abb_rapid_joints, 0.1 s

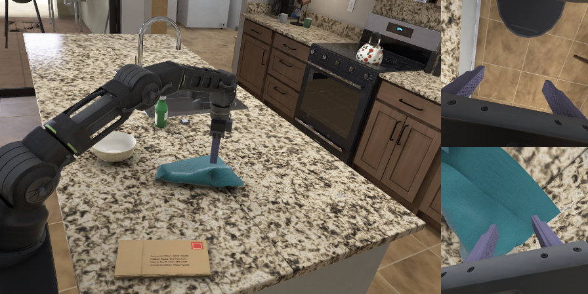R joints 62 39 -8 47 -2 76 52, 284 -771 58, 0 0 -100, 86 -50 -1, 63. L joints -64 24 -24 98 -6 74 43, 387 -59 214, 0 0 -100, 0 100 0, 110. Torso joints 580. Camera -646 -221 697, 74 -46 -49, -46 -88 13
T_ROB_R: MoveAbsJ [62.3,39.3,-8.4,46.9,-2.4,75.5,52.5], vmax, fine, tool0;
T_ROB_R: g_MoveTo 63.1;
T_ROB_L: MoveAbsJ [-63.8,23.7,-23.8,97.6,-6.0,73.9,43.0], vmax, fine, tool0;
T_ROB_L: g_MoveTo 110.0;
Set_torso [579.7];

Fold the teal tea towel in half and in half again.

T_ROB_R: MoveAbsJ [63.5,39.7,-7.1,45.3,-3.1,76.7,43.2], vmax, fine, tool0;
